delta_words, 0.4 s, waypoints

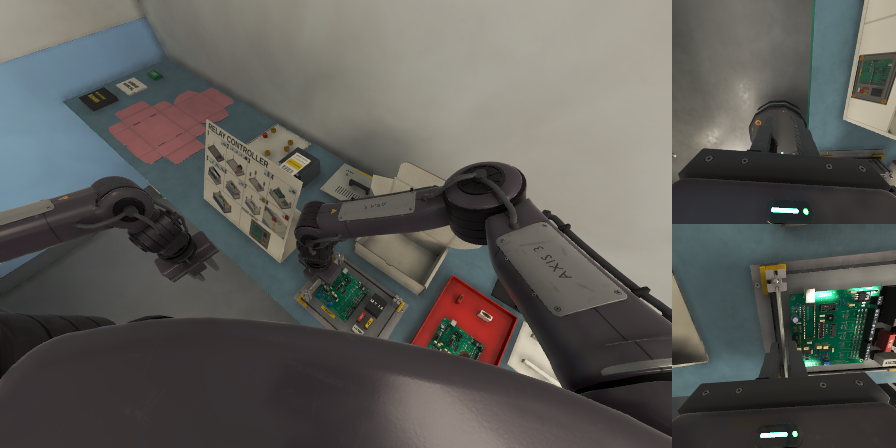R -43 693 244, 0 100 0, 77 0 -63, 12. L -332 598 227, 0 100 0, 73 0 69, 30. Base. Head 10 58. Camera 745, 0 85 53, 100 0 0

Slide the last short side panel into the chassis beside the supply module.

R right 19 up 58 near 2 cw 4 L right 0 B500500500 E500500
